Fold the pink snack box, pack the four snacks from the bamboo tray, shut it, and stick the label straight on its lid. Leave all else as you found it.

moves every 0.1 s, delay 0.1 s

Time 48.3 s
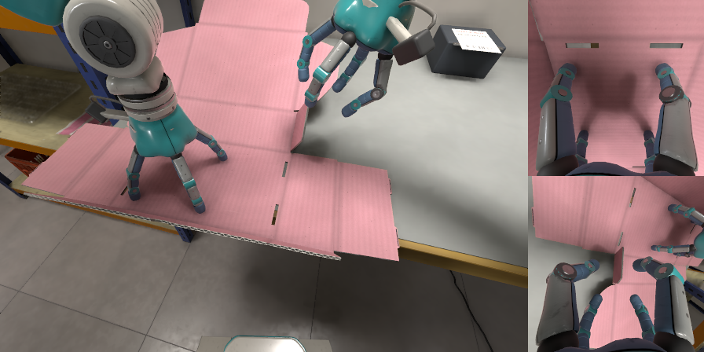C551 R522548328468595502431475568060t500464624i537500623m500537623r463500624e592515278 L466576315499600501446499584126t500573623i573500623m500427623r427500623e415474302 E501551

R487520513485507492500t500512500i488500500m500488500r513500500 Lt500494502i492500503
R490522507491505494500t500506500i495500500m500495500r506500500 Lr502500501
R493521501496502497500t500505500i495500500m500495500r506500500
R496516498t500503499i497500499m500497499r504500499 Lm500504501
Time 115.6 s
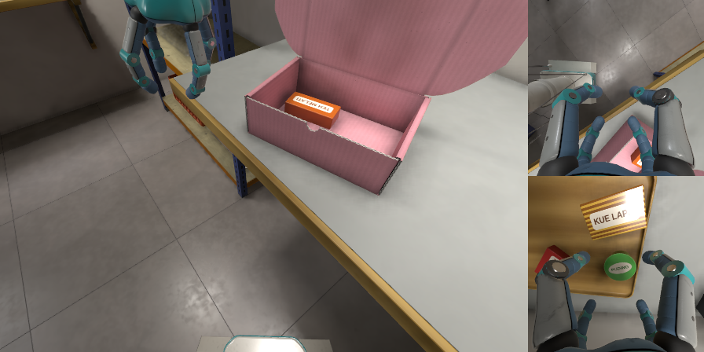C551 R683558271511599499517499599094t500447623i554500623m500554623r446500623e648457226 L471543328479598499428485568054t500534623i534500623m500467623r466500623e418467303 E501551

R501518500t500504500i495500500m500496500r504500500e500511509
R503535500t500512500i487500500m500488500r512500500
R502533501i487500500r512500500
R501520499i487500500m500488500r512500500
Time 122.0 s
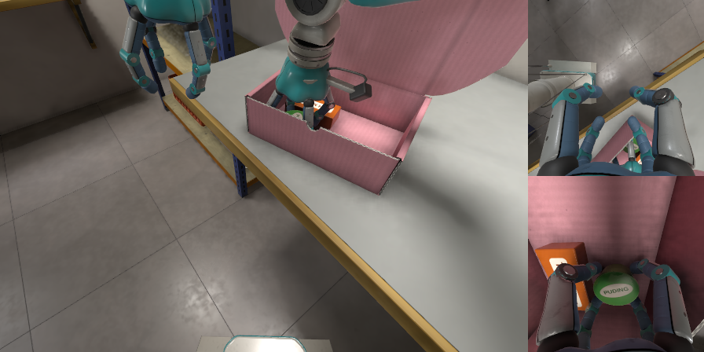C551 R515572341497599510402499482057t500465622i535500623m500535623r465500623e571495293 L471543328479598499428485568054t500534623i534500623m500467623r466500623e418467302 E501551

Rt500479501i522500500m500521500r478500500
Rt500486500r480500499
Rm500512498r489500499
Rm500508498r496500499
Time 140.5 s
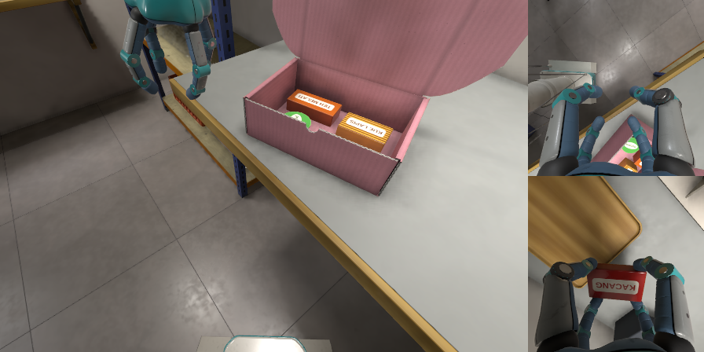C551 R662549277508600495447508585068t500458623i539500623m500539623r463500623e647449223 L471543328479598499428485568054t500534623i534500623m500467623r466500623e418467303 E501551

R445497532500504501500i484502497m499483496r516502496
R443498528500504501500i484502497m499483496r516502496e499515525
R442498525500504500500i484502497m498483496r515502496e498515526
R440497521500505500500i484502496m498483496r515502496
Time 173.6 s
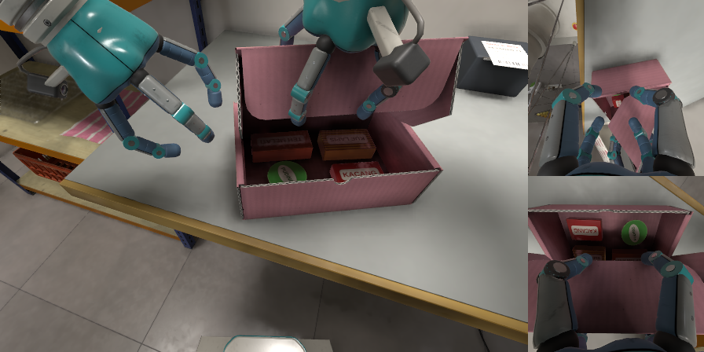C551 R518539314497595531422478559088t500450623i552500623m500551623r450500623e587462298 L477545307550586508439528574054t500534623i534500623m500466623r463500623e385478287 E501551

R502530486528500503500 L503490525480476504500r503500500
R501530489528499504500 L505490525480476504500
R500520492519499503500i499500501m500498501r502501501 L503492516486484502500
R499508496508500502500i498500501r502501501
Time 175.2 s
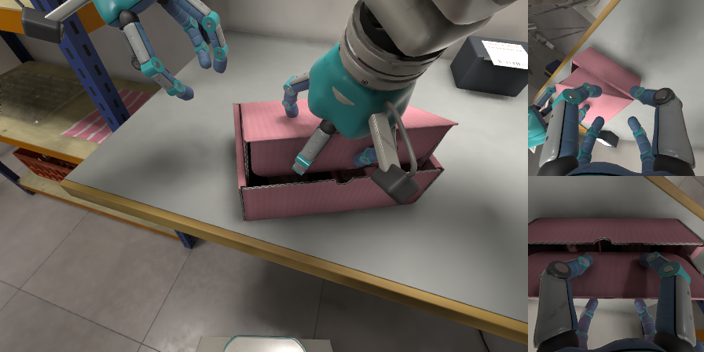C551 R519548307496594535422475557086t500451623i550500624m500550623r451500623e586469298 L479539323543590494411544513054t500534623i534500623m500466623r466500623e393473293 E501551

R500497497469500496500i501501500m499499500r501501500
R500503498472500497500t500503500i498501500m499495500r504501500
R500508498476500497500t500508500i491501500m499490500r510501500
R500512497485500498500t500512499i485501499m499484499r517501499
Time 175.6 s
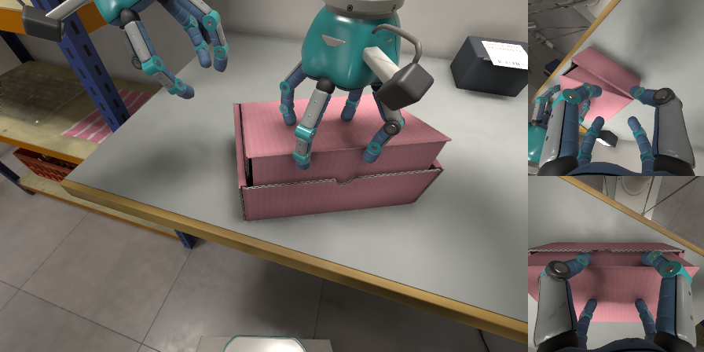C551 R519548306500600494422504562089t500449623i552500624m500551623r449500623e586467298 L479539323544590494411544513054t500534623i534500623m500466623r466500623e393473293 E501551

R501515496t500512499i485501499m499485499r518501499
R501515496t500496500i504500500m500505501r496500501
R501510496m500511501r488500501
R501494498m500513501r484500501
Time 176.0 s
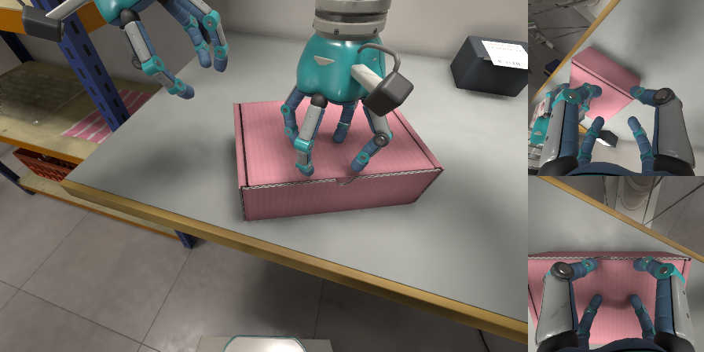C551 R519554305502599485422511561071t500456623i542500623m500540623r460500623e584472298 L479539323544590494411544513054t500534623i534500623m500466623r466500623e393473293 E501551

R501490500m500511500r485500500
R500494500m500505500r494500500
Rm500501500r501500500
R504496501501499499500t500505500i495500500m500495500r505500500
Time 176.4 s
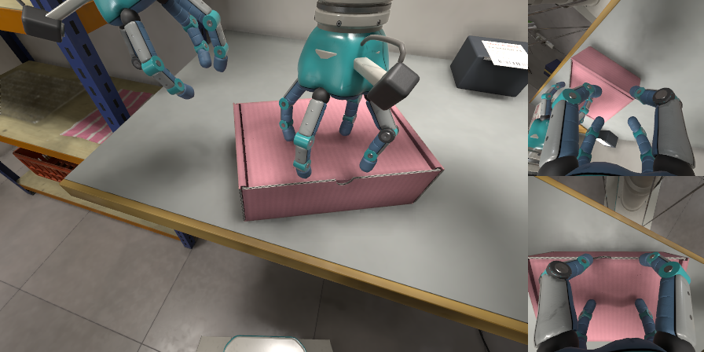C551 R519551305502599485422511561087t500451623i549500623m500551623r446500623e584472298 L479539323544590494411544513054t500534623i534500623m500466623r466500623e393473293 E501551

R521485511505494493500t500512500i489500500m500489500r511500500
R539476522510488487500i489500500m500489500r511500500
R549481528512485483500t500511500i488500500m500488500r511500500
R553491530513485482500t500512500i488500500m500488500r512500500
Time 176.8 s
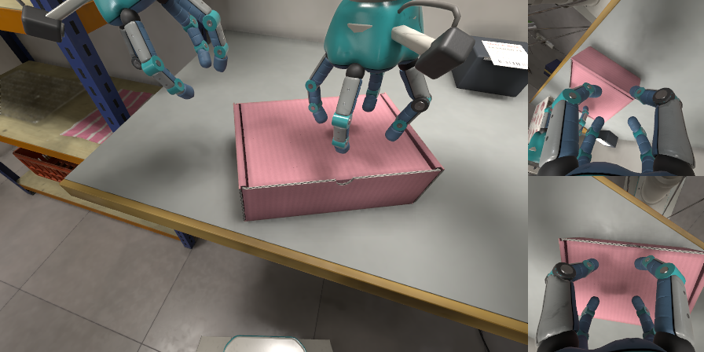C551 R531545311515599495417515553068t500461623i541500624m500542623r456500623e587466298 L479539323544590494411544513054t500534623i534500623m500466623r466500623e393473293 E501551

R554496531513485481500t500512500i488500500m500488500r512500500e510483497
R555497531513484481500t500506500i489500500m500487500r512500500e508484497
R555497531513484482500t500505500i494500500m500494500r511500500
R555498531513484482500i495500500m500494500r506500500
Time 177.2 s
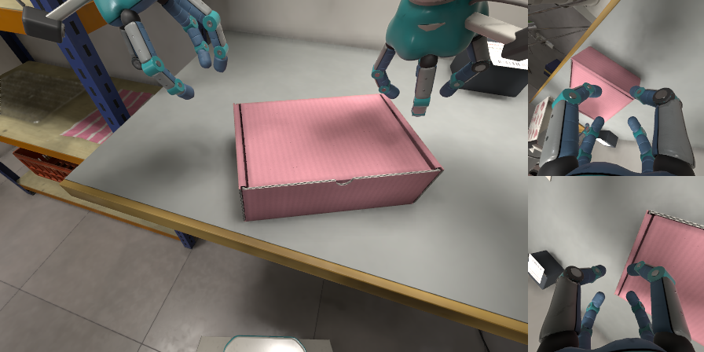C551 R555544325540589520413531537043t500472624i528500624m500529624r469500624e591458297 L479539323544590494411544513054t500534623i534500623m500466623r466500623e393473293 E501551

R555498531513484482500t500502499i497500499m500497499r502500499
R555498531513484482500t500506498i491500497m500491497r507500497
R555498531514485482500t500501500i499500500m500499500r502500500e513500495
R555498531514485482500e513503495
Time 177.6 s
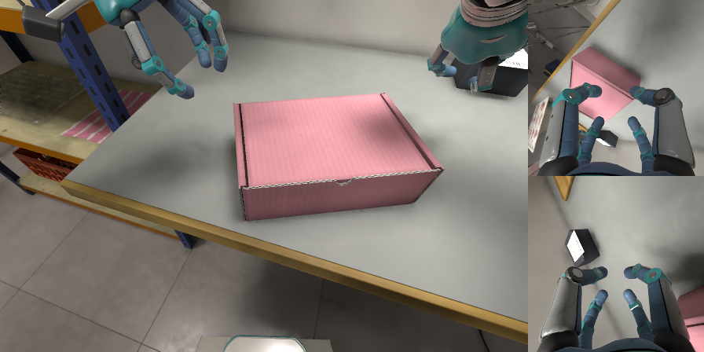C551 R579543340554570547416548525033t500477622i522500622m500523622r475500622e598456294 L479539323544590494411544513054t500534623i534500623m500466623r466500623e393473293 E501551

R554498531513484482500r499500501e522511491
R556498531513484482500e533523486
R556498531514484482500i501500500e535529482 Le500501500
R551498528513485483500e529526482
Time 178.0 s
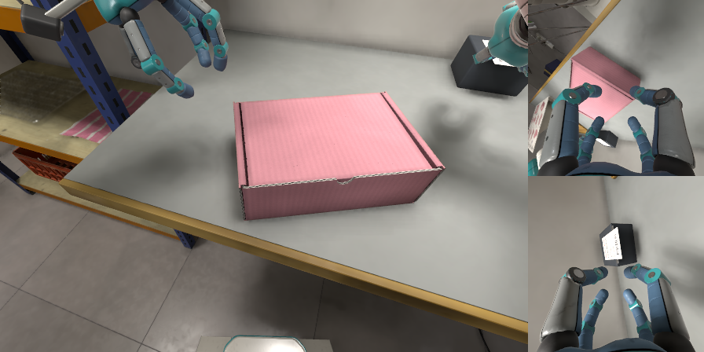C551 R603541354556544570427565518036t500476623i524500623m500525623r475500623e607460290 L479538323544590494411544513054t500534623i534500623m500466623r466500623e393473293 E501551

R530498516508491489500e517516488
hold
R499497500
hold
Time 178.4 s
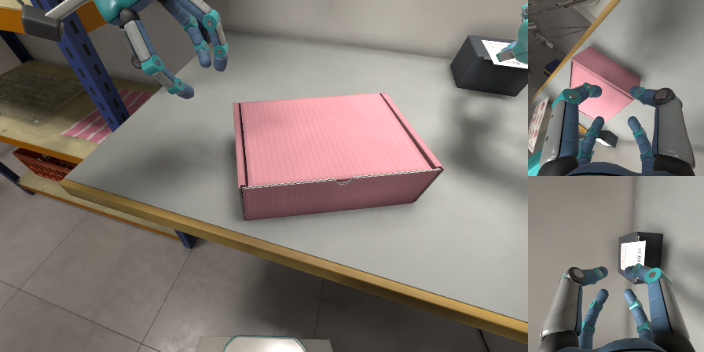C551 R614541360553530580434573516036t500476623i524500623m500525623r475500623e615468285 L479539323544590494411544513054t500534623i534500623m500466623r466500623e393473293 E501551

hold
hold
R499498499
hold
hold
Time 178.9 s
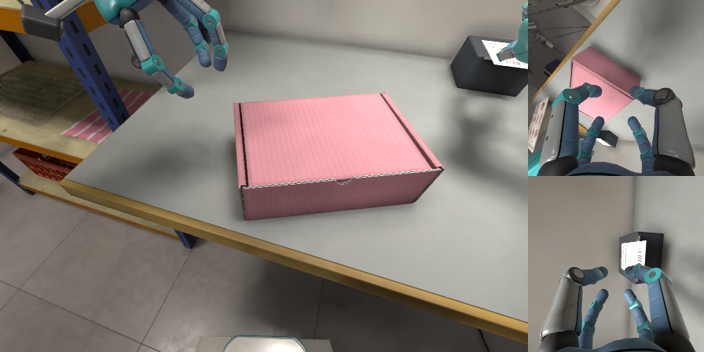C551 R614541360553530580434573517036t500476623i524500623m500525623r475500623e615468285 L479539323544590494411544513054t500534623i534500623m500466623r466500623e393473293 E501551

R500502499
R504518502500501500500
R509535505500502500500
R512536509
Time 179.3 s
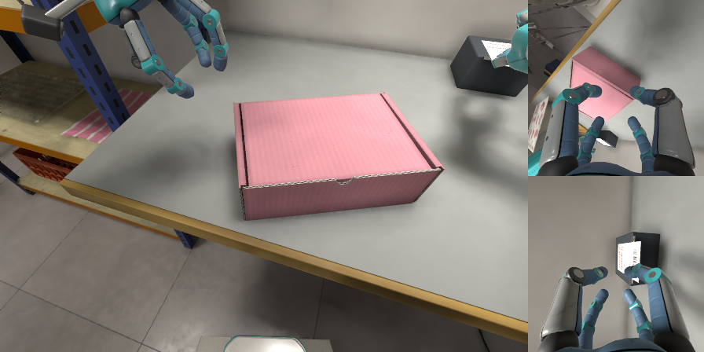C551 R615547361554530579434573517036t500476623i524500623m500525623r475500623e614470286 L479539323544590494411544513054t500534623i534500623m500466623r466500623e393473293 E501551

R513527512500501500500
R512515514
R510507514
R506501509
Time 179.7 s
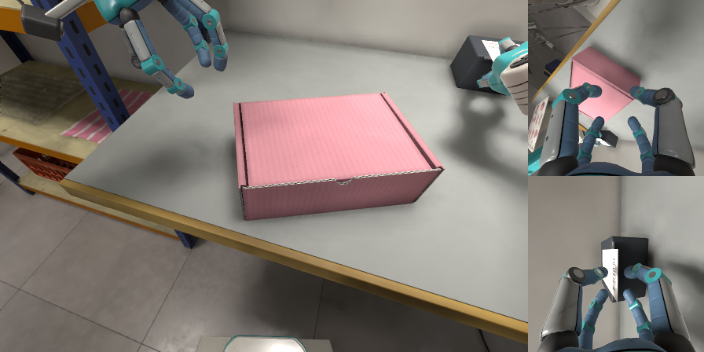C551 R620557367555530578434573518036t500476623i524500623m500525623r475500623e610482286 L479539323544590494411544513054t500534623i534500623m500466623r466500623e393473293 E501551

R502500502
hold
R500498499
Rt500505500i495500500m500495500r504500500
Rr505500500
Rt500506500i495500500m500494500
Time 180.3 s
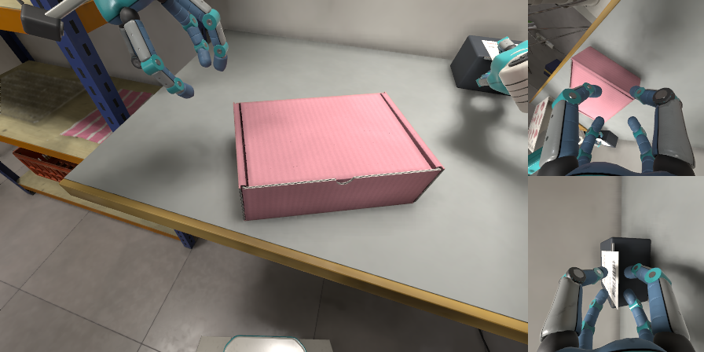C551 R621558368555530578434573518035t500476623i524500623m500524623r476500623e609484286 L479539323544590494411544513054t500534623i534500623m500466623r466500623e393473293 E501551

Rt500506500i494500500m500494500r505500500
Rt500505500i494500500m500494500r505500500
Rt500506500i494500500m500494500r505500500
Rt500506500i494500500m500494500r505500500
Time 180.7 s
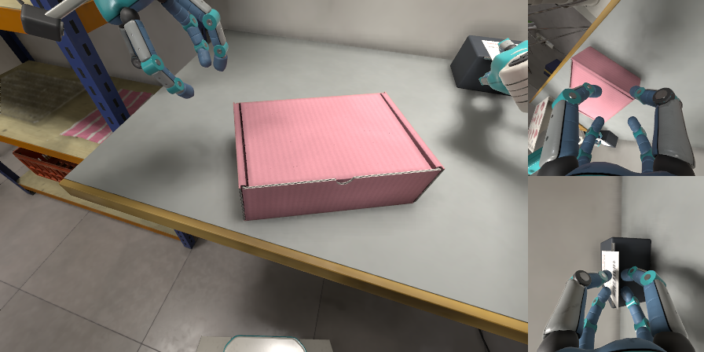C551 R621558368555530578434573518020t500484623i518500624m500518624r481500623e609484286 L479539323544590494411544513054t500534623i534500623m500466623r466500623e393473293 E501551

Rt500506500i494500500m500494500r505500500
Rt500506500i494500500m500494500r505500500
Rt500506500i494500500m500494500r505500500
Rt500506499i494500499m500493499r505500499
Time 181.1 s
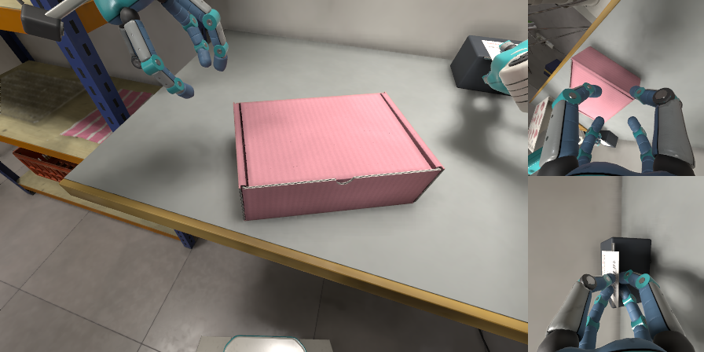C551 R621558368555530578434573518008t500490624i511500624m500511624r487500623e609484286 L479539323544590494411544513054t500534623i534500623m500466623r466500623e393473293 E501551

Rt500500499i493500499m500493499r506500500
Ri495500499r506500500
Rt500507497i492500496m500493496r506500497
Rt500512494i486500491m500487491r512500492
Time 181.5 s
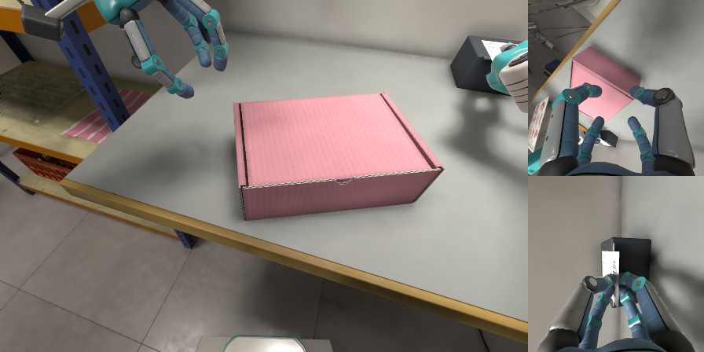C551 R621558368555530578434573518003t500491624i509500625m500507625r490500624e609484286 L479539323544590494411544513054t500534623i534500623m500466623r466500623e393473293 E501551

Rt500514493i480500487m500482487r517500488
Ri482500488
Rm500483489
hold
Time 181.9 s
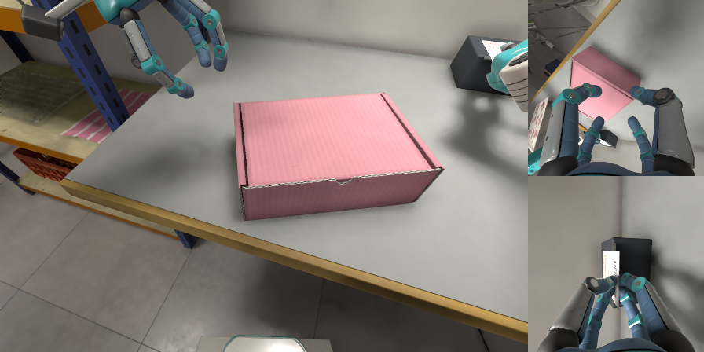C551 R621557369555529578434573518000t500495623i507500624m500506623r491500623e609484286 L479539323544590494411544513054t500534623i534500623m500466623r466500623e393473293 E501551

Rr515500490
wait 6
Rt500512493i483501489r515501491
hold
Ri483501490m499484490r515501492
Ri483501490m499484490r515501492
R500499499i483501490m499484490r514501492
R500495499i483502489r514502491e499494502
R500490500i483502489m499484489r515502491
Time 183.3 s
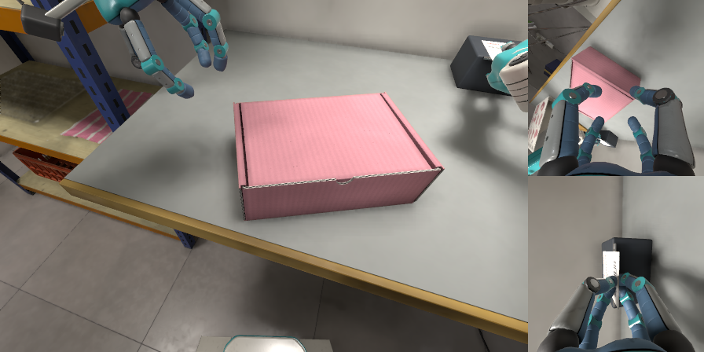C551 R621557369555529578434573519000t500495623i507500624m500506623r491500623e609484286 L479539323544590494411544513054t500534623i534500623m500466623r466500623e393473293 E501551

R500481501t500509495i488502493m499489493r510500494
R501472503i488502493m499489493
R500464502i488502493m499488493
R500462500i488502493m499488493
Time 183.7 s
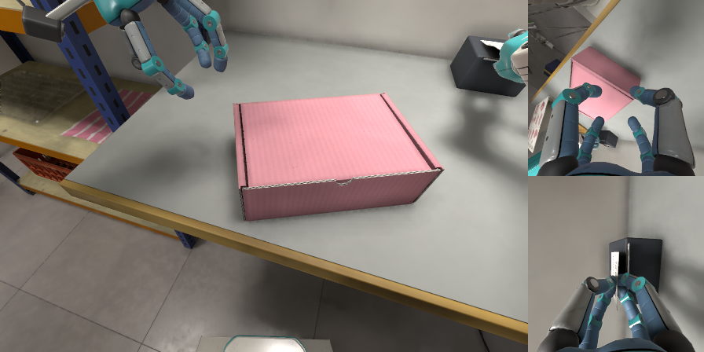C551 R622551369555530578434573518000t500495623i507500624m500507623r492500622e611477287 L479539323544590494411544513054t500534623i534500623m500466623r466500623e393473293 E501551

R500474499t500510494i488503493m499488493
Ri488503493m499488493
Ri488503493m499488493
R500498500i488503493m499488493
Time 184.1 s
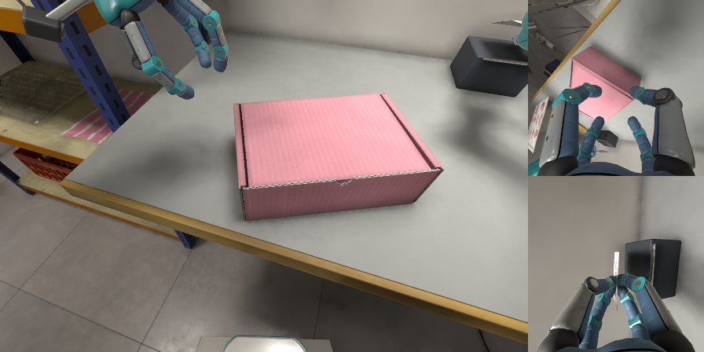C551 R622541369555530578434573518000t500495623i507500624m500507623r492500622e614469286 L479539323544590494411544513054t500534623i534500623m500466623r466500623e393473293 E501551

Ri488503493m499488493
Ri488503493m499488493
R488498492500499500500i488503493m499488493e497494502
R465497480499496500500i488504493m499488493
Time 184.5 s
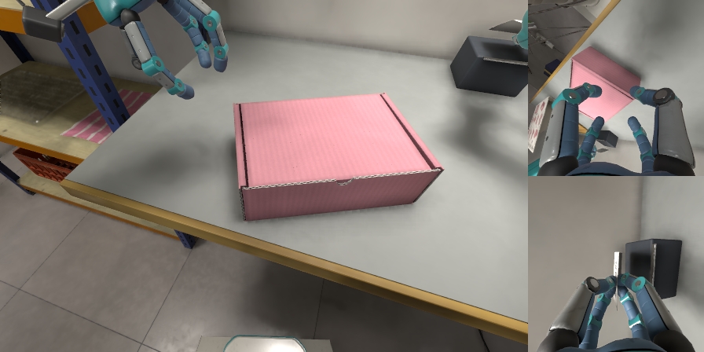C551 R622540369555530578434573518000t500495623i507500624m500507623r492500622e614469286 L479539323544590494411544513054t500534623i534500623m500466623r466500623e393473293 E501551

R446496471498493500500i489504494
R442495468498492501500i489504494
R443496468498492501500t500512493i487504492m499487492r511500493e489496507
R443496469498492500500t500513492i485504491m499485491r512500492e483500510
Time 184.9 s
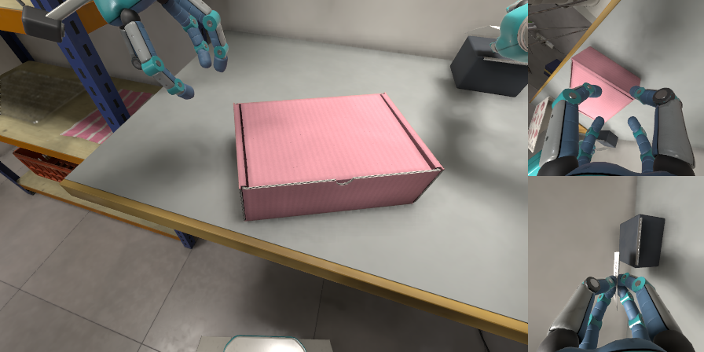C551 R602540359547532582432573511000t500495623i507500624m500507623r492500622e612466287 L479539323544590494411544513054t500534623i534500623m500466623r466500623e393473293 E501551

R442496469499493500500t500514491i484504490m499484490r514500491e481502511
R443496468499493500500t500510494i489505494m499488494r509500495e477505512
R443496468498492500500i489505494m499489494
R442496469498492500500i489505494
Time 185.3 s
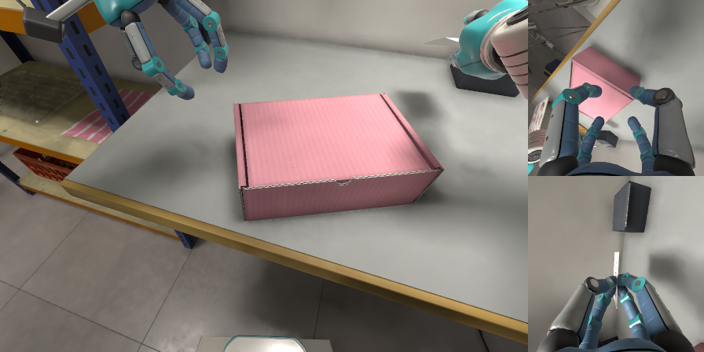C551 R577539346538534586432573501000t500495623i507500624m500506623r493500622e604467292 L479539323543590494411544513054t500534623i534500623m500466623r466500623e393474293 E501551

R442497469498493500500i489505494
R443496469498493500500i489505493m500488493e463512511
R443496468498492501500i489505493e460510510
R443496468499492501500i489505493
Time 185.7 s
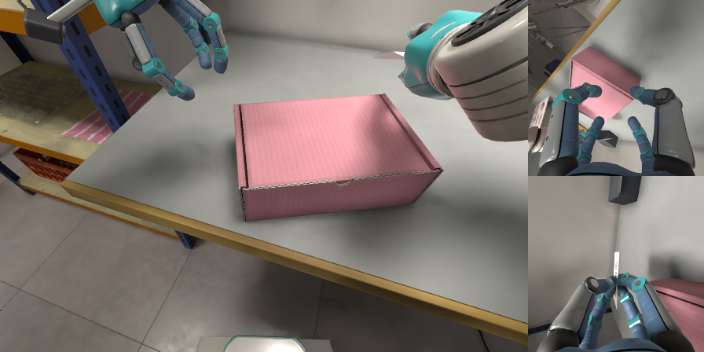C551 R552538333528537588432573491000t500495623i507500624m500507623r492500622e591471296 L479539323543590494411544513054t500534623i534500623m500466623r466500623e393474293 E501551

R447497465497493500500i489505494 L514501503504504505500
R455501458495495500500i489505494 L540506510509512513500
R470509459494497500500i489505494 L561510515514518519500
R486519470495498500500i489505494 L567511516515520521500
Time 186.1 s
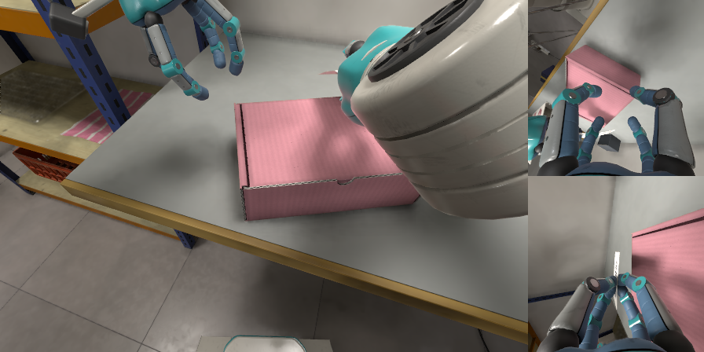C551 R530537318519541589433572481000t500495623i508500624m500507623r492500622e574477299 L486540325535593496409535523054t500534623i534500623m500466623r466500623e404473298 E501551

R495522482495499500500i489505494 L564511515516519521500e597494508
R499520489494500499500i489505494 L562512515515519520500e598498494
R501515494494500499500i489505494 L553514513513516517500e586506484
R501507498i489505494 L535519507508510511500e560514482
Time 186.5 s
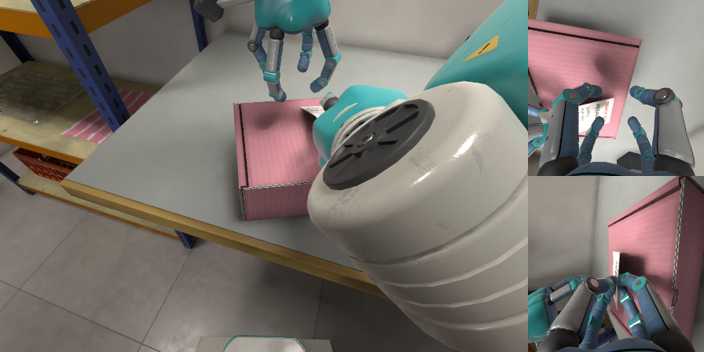C551 R525546308518549585434570474000t500495623i508500624m500507623r492500622e569486297 L513546333506599511415500553054t500534623i534500623m500466623r466500623e445471302 E501551

R500501499i489505494 L517522503504504505500
Ri489505494 L506520501502501501500
Ri489505494 L502514500
Rt500511494i489505494r510500494
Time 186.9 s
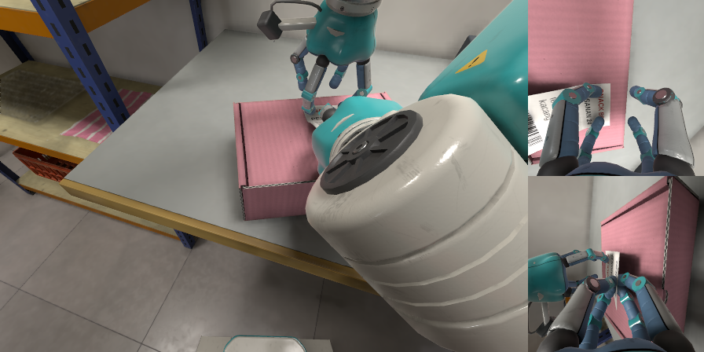C551 R525548308518551584434570472000t500495623i507500623m500507623r492500622e570486296 L523554335497598518421487560054t500534623i534500623m500466623r466500623e463477296 E501551

Rt500512493i487506493m500486492r512500493 Li499500501m500500501
Rt500513492i485506491m500485491r513500492
Rt500514491i484506490m500484490r514500491 Li499500502
Rt500496500i490500495m500490495r497500500
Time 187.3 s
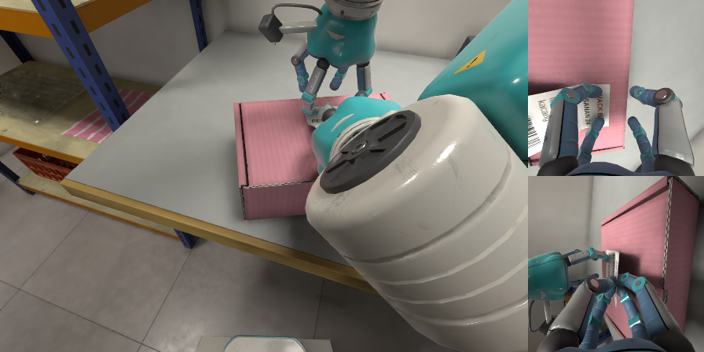C551 R525548308518551584434570472000t500495623i507500624m500507623r492500622e570486297 L523554335497598518421487560054t500534623i534500622m500466622r466500623e463478296 E501551

hold
Rt500496500 Li499500502
Rt500496500r497500500
Rt500495500r497500500 Li499500502m500500502
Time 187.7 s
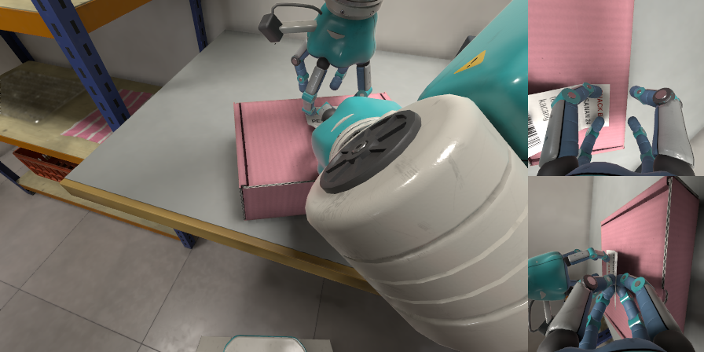C551 R525548308518551584434570472002t500491623i507500624m500506624r490500622e570486297 L523554335497598518421487560054t500534623i534500622m500467623r466500623e463478296 E501551

Rt500495500r497500500
Rt500495500r497500500 Lm500499502
Rt500495500r497500500 L500508500i499500502
Rt500495500i491500495r496500500 Lm500499501
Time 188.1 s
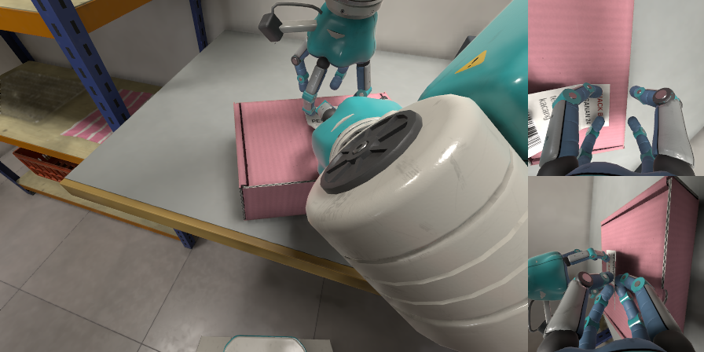C551 R525548308518551584434570472007t500485623i506500624m500506623r487500622e570486297 L523554335497598518421487560054t500534623i534500623m500467623r466500623e463477296 E501551

Rr496500501
Rr495500501
Rt500499500
hold
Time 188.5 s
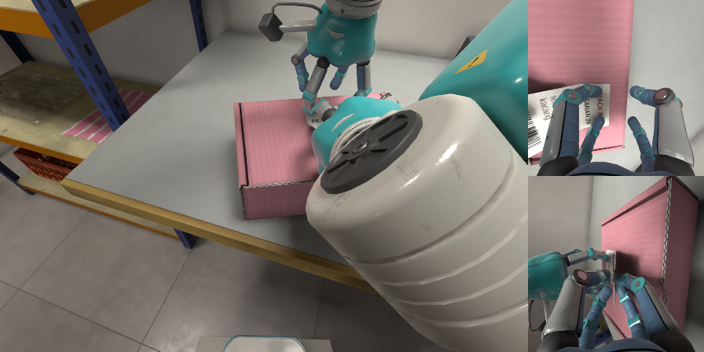C551 R525548308518551584434570472012t500481623i506500624m500506623r483500623e570486297 L523554335497598518421487560054t500534623i534500623m500467623r466500623e463478296 E501551

hold
Li499500501
R501500501 Lm500498500
hold
hold
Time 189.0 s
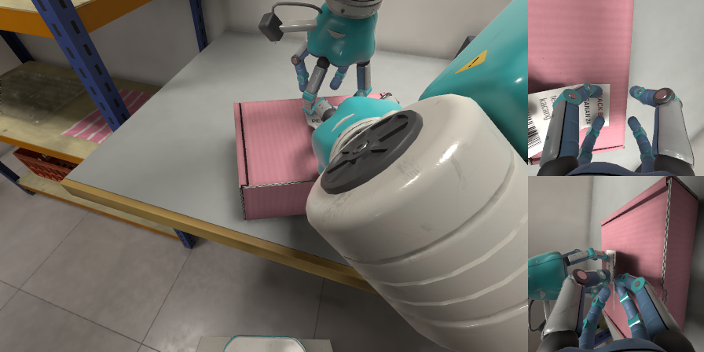C551 R525548308518551584434570472012t500480623i506500624m500506623r480500623e570486297 L523554335497598518421487560054t500534623i534500623m500467623r466500623e463477296 E501551

hold
L500506500m500498501
L500504500
R501499500
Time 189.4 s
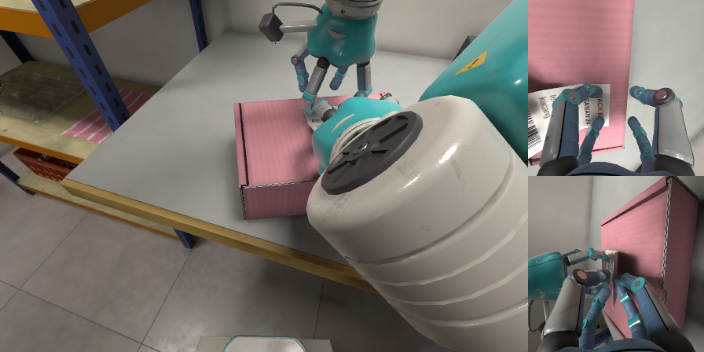C551 R526549308518551584434570472012t500480623i506500624m500506623r480500623e570486297 L523554335497598518421487560054t500534623i534500623m500467623r466500623e463478296 E501551

R500499499
R500499498
hold
R500499499
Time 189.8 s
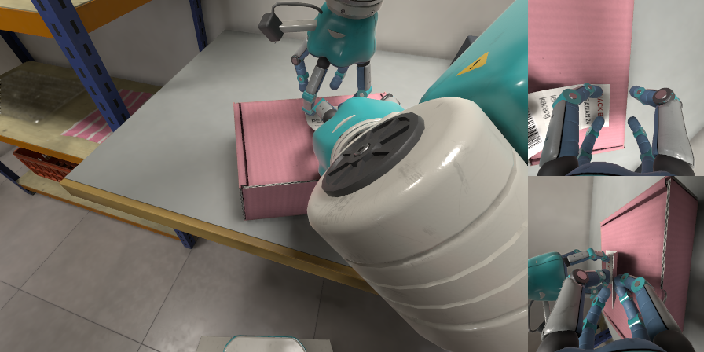C551 R526548308518551584434570472012t500480623i506500624m500506623r480500623e570487297 L523554335497598518421486560054t500534623i534500623m500467623r466500623e463477296 E501551

R500499498
hold
R500499498
R501499498
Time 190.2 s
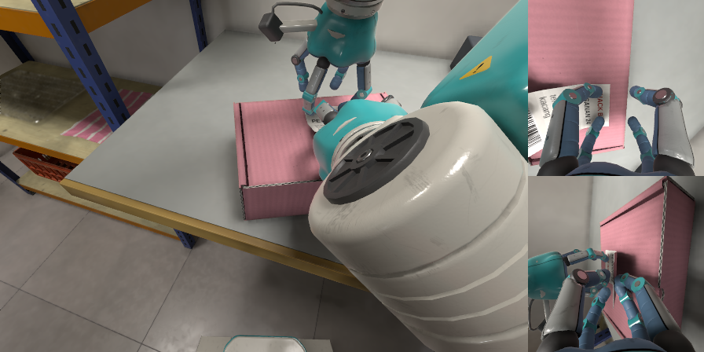C551 R526548307518551584434570472012t500480623i506500624m500506623r480500623e570487297 L523554335497598518421486560054t500534623i534500623m500467623r466500623e463477296 E501551

R501499498
R501499498 Lm500497501
R500499498
R500499498
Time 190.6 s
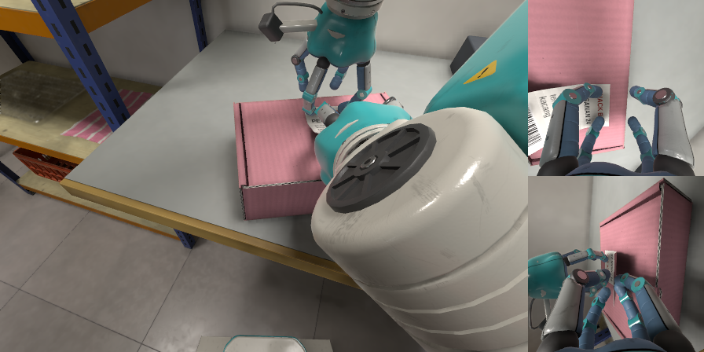C551 R526548306518551584434570472012t500480623i506500624m500506623r480500623e569487297 L523554335497598518421486560054t500534623i534500623m500467623r466500623e463477296 E501551

R500499498
R500499498
R500499497
R500499497
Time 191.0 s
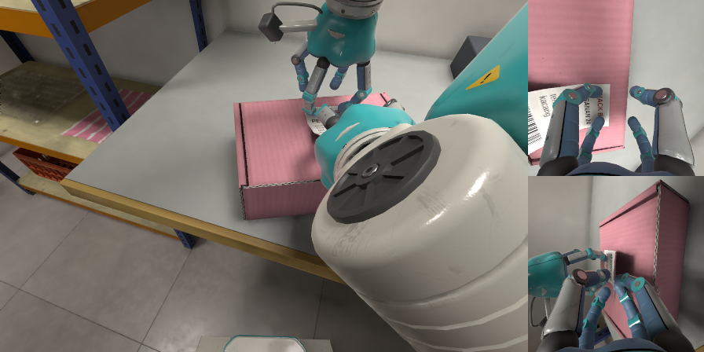C551 R526548305518551584434570472012t500480623i506500624m500506623r480500623e569488296 L523554335497598518421486560054t500534623i534500623m500467623r466500623e463477296 E501551

R500499497
R501499496
R501499495e496498500
R500499495e491494501
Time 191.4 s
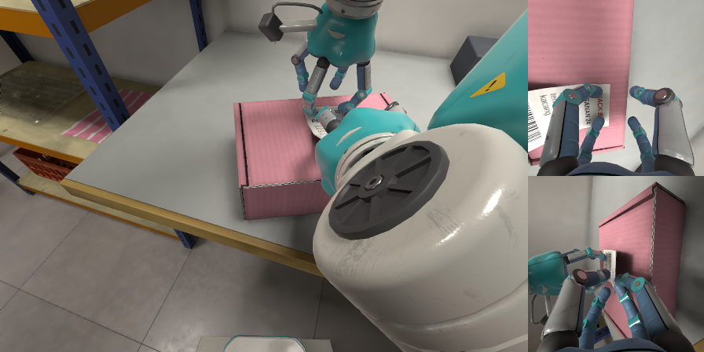C551 R526548304518551584434570472012t500480623i506500624m500506623r480500623e569488296 L523554335497598518421486560054t500534623i534500623m500467623r466500623e463477296 E501551

R500499494e487491502
R500499492e484490502
R501499491e483489502
R501499494e489493501
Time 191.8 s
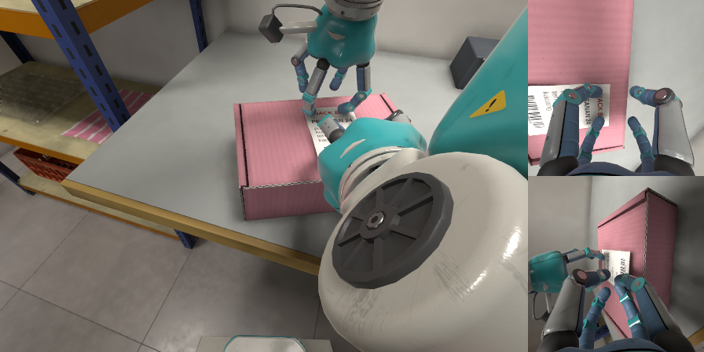C551 R526549301518551584434570472012t500480623i506500624m500506623r480500623e564485297 L523554335497598518421486560054t500534623i534500623m500467623r466500623e463478296 E501551

hold
Li499500500
hold
hold
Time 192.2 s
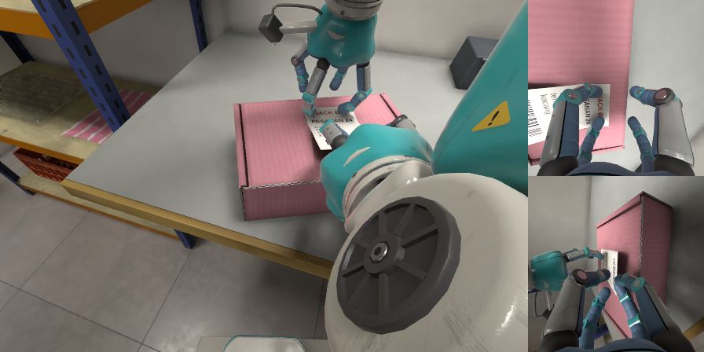C551 R526548299518551584434570472012t500480623i506500624m500506623r480500623e561483297 L523554335497598518421486560054t500534623i534500623m500466623r466500623e463478296 E501551

R504498500498500501500t500502500i494500496m500494496r502500500 L500503500
R524493499491499507500t500496500i518500500m500519500r496500500 L500497500m500496501
R545488498484497513500t500487500i527500500m500528500r487500500 L501490495499500499500
R555485502483495512500t500485500i527500500m500528500r485500500 L504489470493500499500m500499500
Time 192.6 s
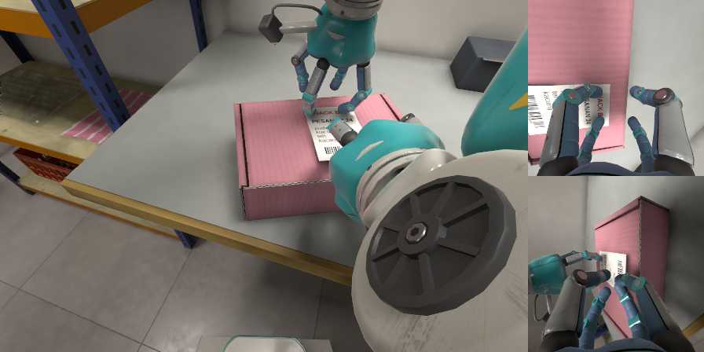C551 R530548299515556581432565468013t500481623i508500623m500507623r481500623e567480298 L523554335497598518421487560055t500534623i533500623m500465624r466500623e463477296 E501551

R555485507485495507500 L504494446487500498500i501500500m500502499
R554485512487495502500m500509500e572441475 L502504457489500498500
R553486515488494500500t500498500e567442464 L500511483
R554486516488494500500i501500500e569455449 L501512496
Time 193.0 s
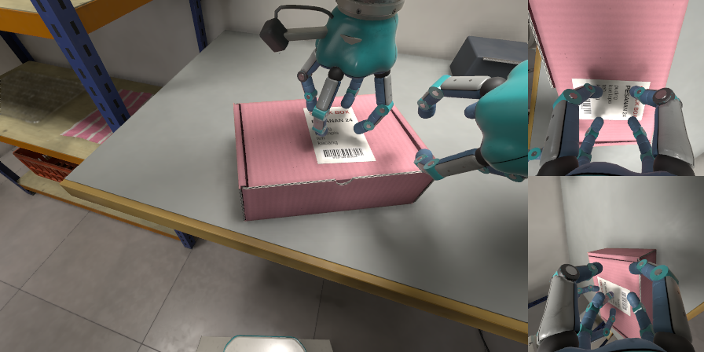C551 R553542302502574567428548450054t500466623i534500623m500533623r467500623e601457293 L524552320500600505421496561056t500534623i533500623m500465623r466500623e458477298 E501551

R550487514489495501500e566471441 L500509499m500501500
R531491508494497501500e540487460 L500504499
R511496503 L500503499
L499497500
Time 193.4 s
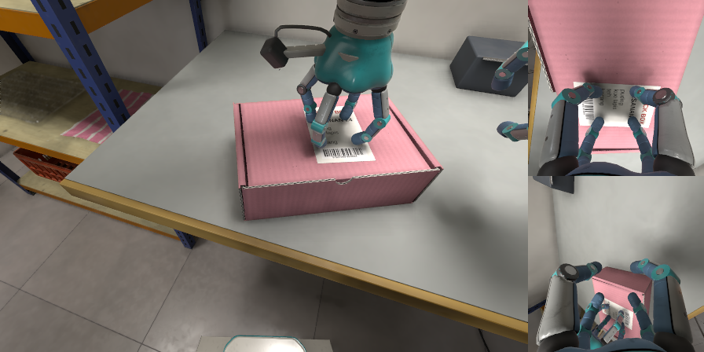C550 R572538307497583556432540438056t500465623i535500623m500534623r466500623e625444273 L524556319499600504421497561055t500534623i533500623m500466623r466500623e458479297 E501551

L499491498e498491503
R500499499 L501489489
L502494480
L502502484
